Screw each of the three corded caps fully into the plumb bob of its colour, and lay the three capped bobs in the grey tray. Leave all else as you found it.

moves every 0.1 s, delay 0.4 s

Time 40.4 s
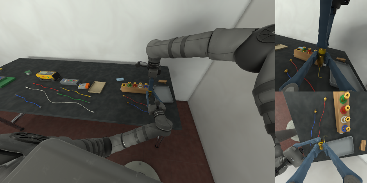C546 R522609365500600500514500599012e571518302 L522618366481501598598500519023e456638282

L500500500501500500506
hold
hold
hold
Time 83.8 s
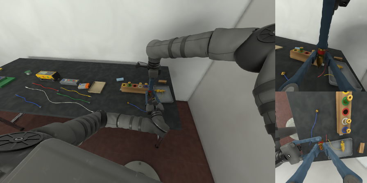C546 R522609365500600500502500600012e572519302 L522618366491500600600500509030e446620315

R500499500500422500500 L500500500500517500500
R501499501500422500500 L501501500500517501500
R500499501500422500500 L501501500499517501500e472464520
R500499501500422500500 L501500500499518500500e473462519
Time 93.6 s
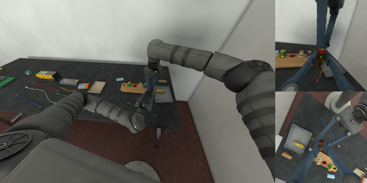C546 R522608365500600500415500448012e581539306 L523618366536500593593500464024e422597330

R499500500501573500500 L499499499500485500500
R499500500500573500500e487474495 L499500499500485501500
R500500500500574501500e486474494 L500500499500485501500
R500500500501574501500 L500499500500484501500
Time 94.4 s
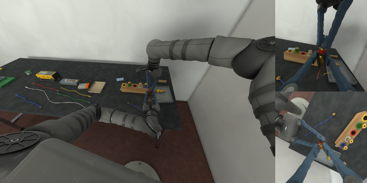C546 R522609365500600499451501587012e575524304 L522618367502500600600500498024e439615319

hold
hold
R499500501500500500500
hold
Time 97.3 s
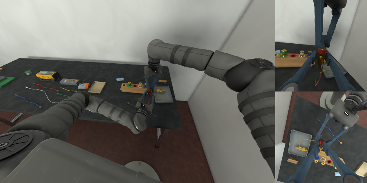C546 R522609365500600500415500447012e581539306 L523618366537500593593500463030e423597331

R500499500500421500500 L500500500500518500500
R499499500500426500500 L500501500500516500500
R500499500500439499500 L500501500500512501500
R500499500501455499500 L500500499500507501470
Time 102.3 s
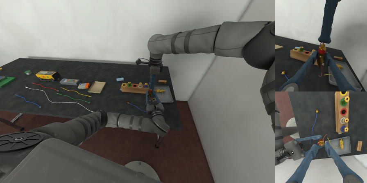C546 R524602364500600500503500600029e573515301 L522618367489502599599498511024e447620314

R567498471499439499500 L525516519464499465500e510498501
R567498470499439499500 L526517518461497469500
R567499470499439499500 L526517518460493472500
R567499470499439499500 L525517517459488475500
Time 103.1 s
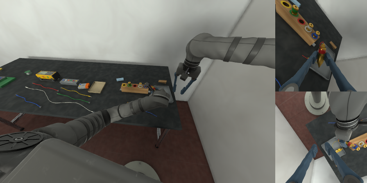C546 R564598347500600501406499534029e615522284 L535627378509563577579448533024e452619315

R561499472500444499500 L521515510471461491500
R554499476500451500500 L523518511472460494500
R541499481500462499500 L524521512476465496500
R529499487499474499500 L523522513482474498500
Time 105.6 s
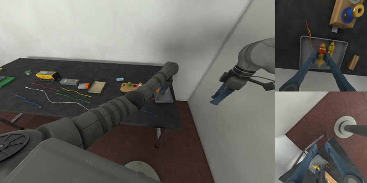C546 R604597329500600500441500419029e642540255 L553644390500599513503487599024e495586321

L499516500499500500500
L499512500
L500507500499500500510
L500504500500500500508
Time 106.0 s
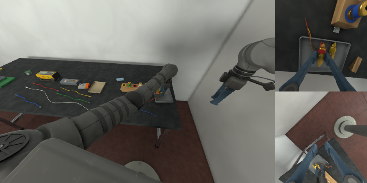C546 R604597329500600500441500419029e642540255 L553648389500599512503488599024e495587321

hold
hold
hold
hold
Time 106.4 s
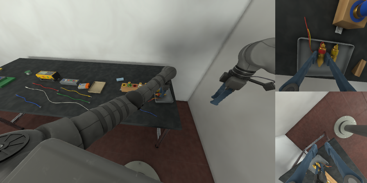C546 R604597329500600500441500419029e642540255 L553652389500599511503489599024e495586321

hold
hold
hold
hold
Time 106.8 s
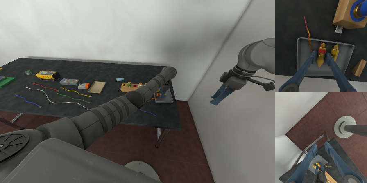C546 R604597329500600500441500419029e642540255 L553652389500599511503489599032e495586321

L500502499
hold
hold
hold
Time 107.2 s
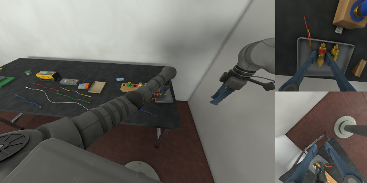C546 R604597329500600500441500419029e642540255 L553652389500599511503489599032e495586321

R500500500500490500500 L500490500
R500500500500480500500 L499479499499500498497
R500500500500472500500 L495472496498501492500
R500500500500469500500 L488474492496501484500e472542494
R500500500500467500500 L481477489495502479500e465551490
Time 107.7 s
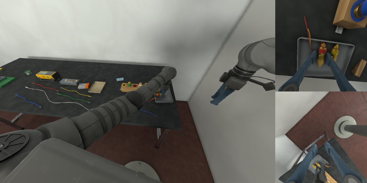C546 R604597329500600500441500419029e642540255 L553652389500599511503489599032e495587321

R500500501500463500500 L473481485492502471500
R500500500500456500500 L463484478489502460500
R500500500500452500500 L449486473482497455500
R499500500500454500500 L436485471472489458500e448548478
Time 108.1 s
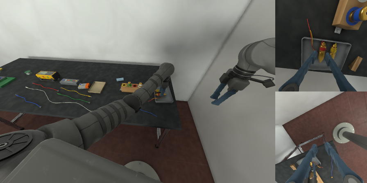C546 R605600327500600500467500405029e643545254 L551648386510599509502490600029e492596319

R500500500500461500500 L431482474461482470500e431528500
R500501500500472500500 L434482479453478487500e412505523
R500500501500483500500 L439482483448476503500
R500500500500491500500 L444483485446475515500
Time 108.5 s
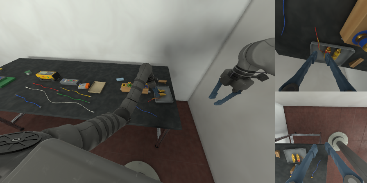C546 R604597329500600500514500401029e642545255 L540640381549587497501503600029e478612313

L448486488447473524500
R500500500 L452489490452470530500
L456492492458467535500e450458528
L461496493466464539500e458462520
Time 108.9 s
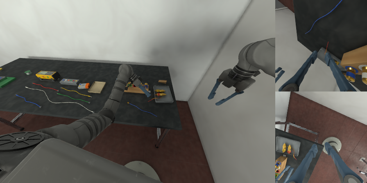C546 R604597329500600500543500410029e642548256 L520634374565572474481549585029e455618316

L465501495474460542500e463467515
L471505496483457543500e466472510
L475508497491455542500e469476506
L479510498498453540500e473480504
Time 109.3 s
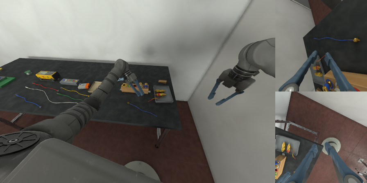C546 R604597329500600500545500411029e642549256 L505631370553573457440569541029e434606327

L482511499504451537500e476482502
L483513499509449535500e479484502
L483515499512448531500e482485501
L482518498514449527500e485489500
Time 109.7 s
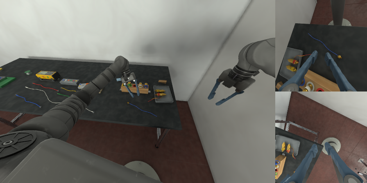C546 R604597329500600500545500411029e642549256 L496632369535586463407535493029e423596331

L480522497514454521500
L479527496511463514500
L480528495507473508500
L485524496503483503500
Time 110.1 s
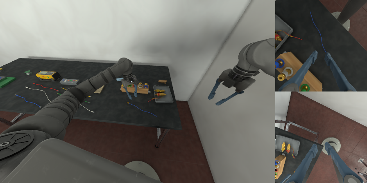C546 R604597329500600500545500410029e642549256 L491637369513598485417503444029e416591332

L490516497501490501500
hold
hold
hold
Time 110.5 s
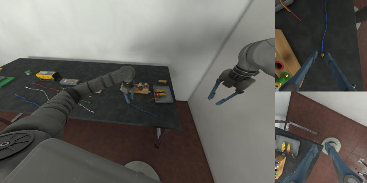C546 R604597329500600500545500410029e642548256 L484645368500600500446500416029e411590330

hold
hold
L500506499
L500512499
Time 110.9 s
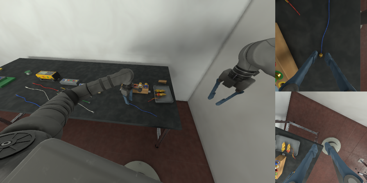C546 R604597329500600500545500410029e642549256 L483648367500600500451500413029e409591329

L500517499500499500500
L500518500
L500515500
L500511500500500500471
hold
L500504500
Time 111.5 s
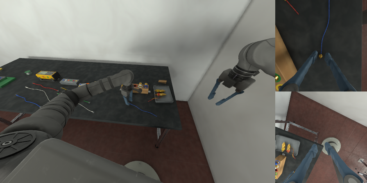C546 R604597329500600500545500410029e642548256 L482651367500600500451500413029e409593328

hold
hold
hold
hold
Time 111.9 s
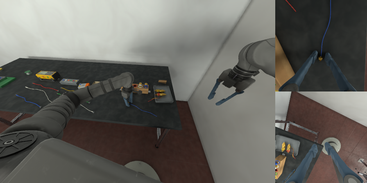C546 R604597329500600500545500411029e642548256 L482654367500600500452500412029e410595327

hold
L499492500503507500500
L500483501506516500500e495498498
L502473503511529501500e494497499
L505469506514538503500e495497499
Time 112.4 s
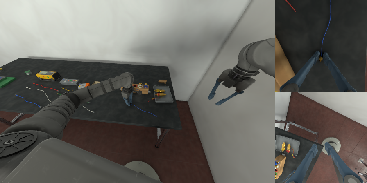C546 R605600327500600500545500411029e643552255 L483658365500600500452500412012e410598325

L509471509517546506500e499499500
L512475513518550508500e503503500
L516480515520552511500
L518483517520553514500
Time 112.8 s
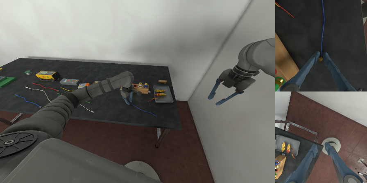C546 R605600328500600500545500411029e643552255 L483653366500600507436506423012e408598324

L519486517521552517500
L519487518522552520500
L520487518522551523500
L520487518522550526500
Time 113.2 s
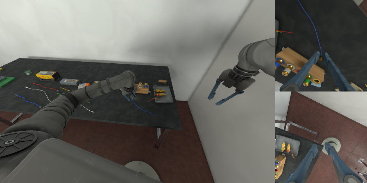C546 R604597329500600500545500410029e642549256 L486642371501596527405509470012e408595326

L520487518522548529500
L519487518522546531500
L519487517522544533500
L520487517522542536500
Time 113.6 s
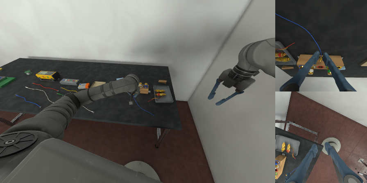C546 R604597329500600500545500410029e642548256 L493638377502588548404488526012e411597327

L520487517522540538500
L520487517523538541500e513483514
L519486517523535543500e515481515
L519486517523532545500e518479516
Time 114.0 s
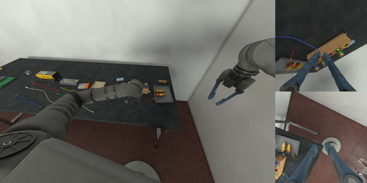C546 R604597329500600500545500410029e642548256 L499634383503575566438450560012e414595329

L520486517522529546500
L520486516522527548500
L519486516522524549500
L519486516523522551500e529478514
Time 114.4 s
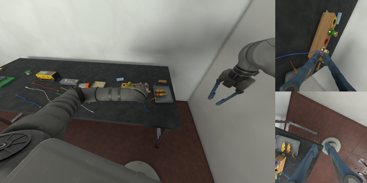C546 R604597329500600500545500410029e642548256 L505630388504558582494419558012e418591333

L519487517523519552500e532477514
L518489517523515552500e535478512
L516491518522512551500e537481510
L514495518521509549500e536485507
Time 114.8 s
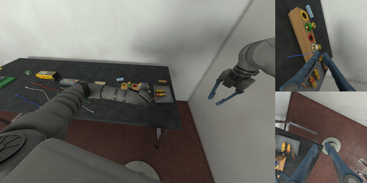C546 R604597329500600500545500410029e642548256 L511625394504538592551420531012e426585337

L510500519518506543500e533489504
L506505518515503536500e528494502
L503507514511502525500
L502506509507501516500
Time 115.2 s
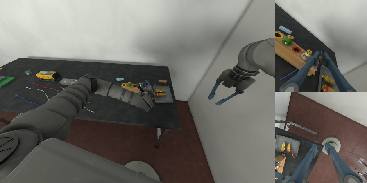C546 R604597329500600500545500410029e642548256 L517622399505516599591458502012e436578341

L501504505
L500502502501500504500
hold
hold
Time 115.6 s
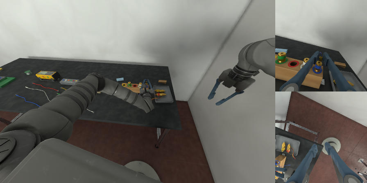C546 R604597329500600500545500410029e642548256 L519623404506502600600495494012e446575342

L500500500
hold
hold
L500501500
L500503500
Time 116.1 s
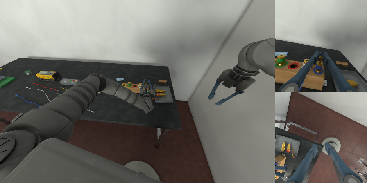C546 R604597329500600500545500410029e642548256 L519624405506500600600500494012e447575342

L500505500
L500506500
L500505499
L500504499
hold
L500502500
hold
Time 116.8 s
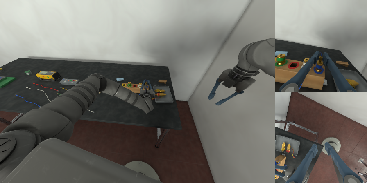C546 R604597329500600500545500410029e642548256 L519625405506500600600500494012e448576342

hold
L500501500500500500517
hold
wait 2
L500501500
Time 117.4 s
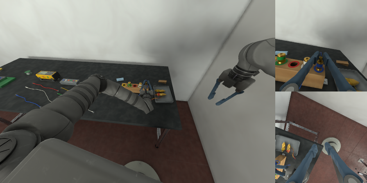C546 R605600328500600500545500411029e643552255 L519629404505500600600500495012e448580340

L500507500
L500514500
L500521500
L500523500
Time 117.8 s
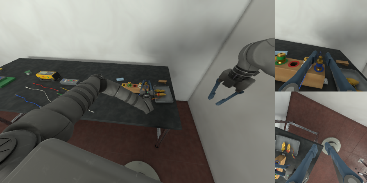C546 R604597329500600500545500410029e642548256 L519626405506500600600500494030e448577342

L500520500
L500514500500500500471e506506497
L500508500
hold
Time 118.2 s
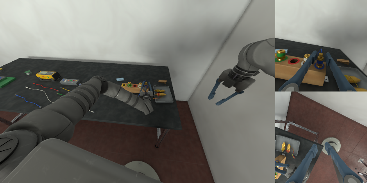C546 R604597329500600500545500410029e642548256 L519631405506500600600500494030e449579341

hold
hold
hold
hold
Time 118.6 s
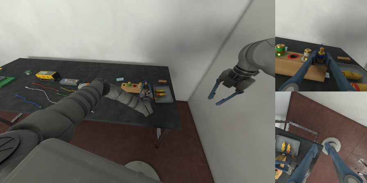C546 R604597329500600500545500410029e642548256 L519635405506500600600500494030e451582340

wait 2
R489500505500492500500 L500493500
R476500511500483500500 L500483500
R459499518500472500500 L500467500
R447499523500463499500 L500455500e487473509
R439499526500457500500 L500450500e487470509
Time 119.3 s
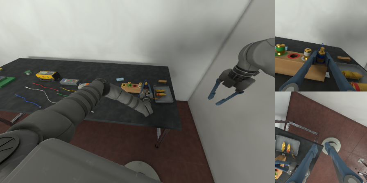C546 R604597329500600500545500411029e642548256 L519635405506500600600500494024e451582340

R435500528500454500500 L500452499
R434499529500454500500 L500464491
R434499529501454500500 L499476479500501500500
R434499529501454500500 L500487461499506500500
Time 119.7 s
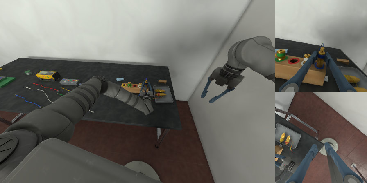C546 R594597333500600500565500424029e638549264 L519628405506501600600500494024e448578341

R434499528501453501500 L502492446497513501500e476493501
R434499528501453501500 L506496434497524500500e472482502
R434499528501453500500 L508499428498531500500e467476502
R434499529501454500500e439507536 L508502431500533499500e464485499
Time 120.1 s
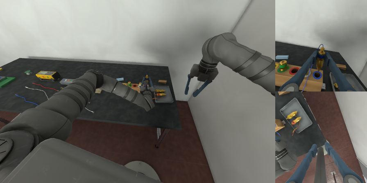C546 R574597343500600499594499465029e625552281 L519615402506501600600500494024e444571343

R434500529501454500500e436505532 L507502440502530499500e464496496
R437502528501455500500e438502527 L506501456503523498500e471503495
R441505525501457500500e439506522 L504501470503515499500e479505495
R451508521501463500500e448509516 L503500483502509499500e487506496
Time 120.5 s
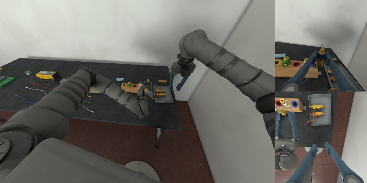C546 R553596352500600500599500516029e608556295 L520613384526504596596500474024e436567344

R462511516501471500500e459510510 Le490506497
R476509511501480500500e474506506 L501500497
R486507507501488500500e486502503 Le493507497
R493504503501493501500
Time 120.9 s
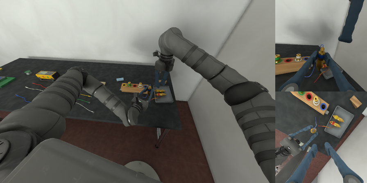C546 R533597361500600499579500561029e588557304 L522614368551501586586500449024e426567342

hold
hold
R499500500500500500500
hold
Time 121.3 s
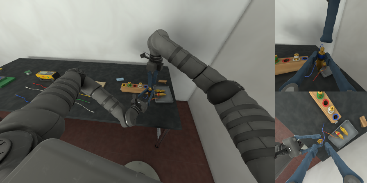C546 R523599365501600500560500580029e577559307 L523614366554500584584500446024e424569341

hold
R500500500
hold
hold
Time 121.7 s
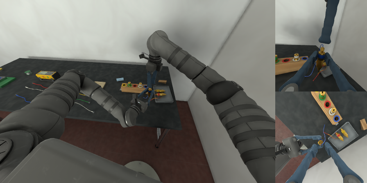C546 R522600365500600500557500582029e577559307 L523614366554500584584500446024e423570341

R500502500500511500500
R500505500500524500500
R500510499500540500500
R500513499500548500500
R500517499500540500500
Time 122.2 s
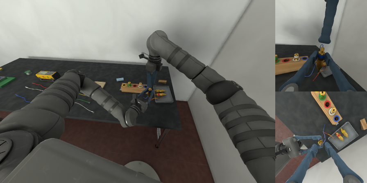C546 R522600365500600500558500582029e577559307 L523614366554500584584500446024e423570341

R500518500500525500500
R499516500
R499511500500504500472
R500506500
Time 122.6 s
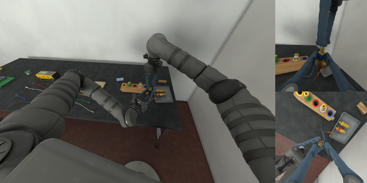C546 R522603365500600500585500552029e578557307 L523614366555500584584500445024e423570341

hold
hold
hold
hold
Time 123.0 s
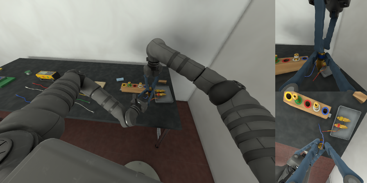C546 R522608365500600500592500538029e579559307 L523614366554500584584500446024e423570341

hold
hold
R500500500500524500500 L500499500501496500500
R500500500500548500500 L500500500501492500500
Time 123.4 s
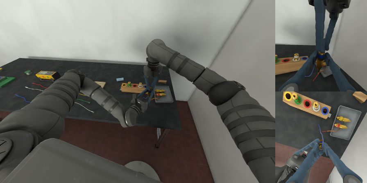C546 R522608365500600500592500538012e579559307 L523614366554500584584500446024e423570341

R500500500500568500500 L500499500500489500500
R500500500501575501500 L499499500500488500500
R500500500501578501500 L499499500500488500500
R500500500501579501500 L500499500500488500500
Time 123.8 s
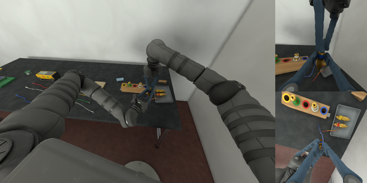C546 R522608365501600500596499528012e579559307 L523614366553500585585500447024e423570341

R500501500500579500500 L500499500500487499500
R500500500500579500500 L500499500500487499500
R500500500500579500500 L500499500500487500500
R500500500501580501500 L499499500501488500500
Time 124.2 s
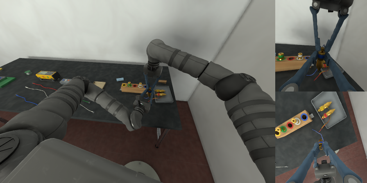C546 R522608365500600500586500450012e581552307 L522614366542500591591500458024e426579339

R500501500501580501500 L500499500500488500500
R500501500500579500500 L499500500500488500500
R500501500500579500500 L500499500500487500500
R499500500500579500500 L499499500500487500500
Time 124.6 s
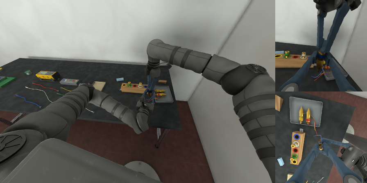C546 R522608365501600500518500402012e581543306 L522614366528500596596500472024e430589336

R500500500500579500500e491471496 L500499500500487500500
R500500500500579500500 L500499500500488500500
R499501500501579500500 L500499500500488500500
R499501500501580500500e492480496 L500499499500488500500
